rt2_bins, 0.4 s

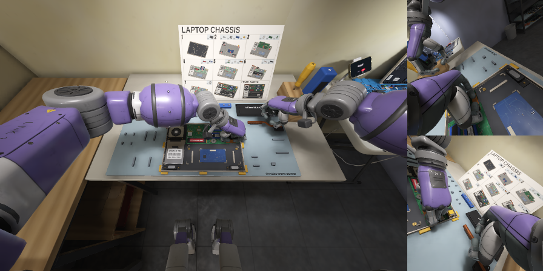R 471 -249 84, 0 1 -100, 87 49 1, 5, tips 18 32 106, 18 62 108, 7 44 74, -10 40 66. L 419 -114 14, 0 0 -100, 1 100 0, 3, tips 18 -33 104, 19 -58 105, 6 -44 73, -10 -40 65. Base. Head 0 60. Camera 161 0 510, 50 0 -87, 0 -100 0

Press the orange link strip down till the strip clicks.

0 128 128 128 128 128 128 240 128 128 128 128 128 128 128 128 128 128 128 128 128 128 122 128 128 128 223 128 130 129 127 125 130 128 128 128 128 128 128 128 128 128 128 128
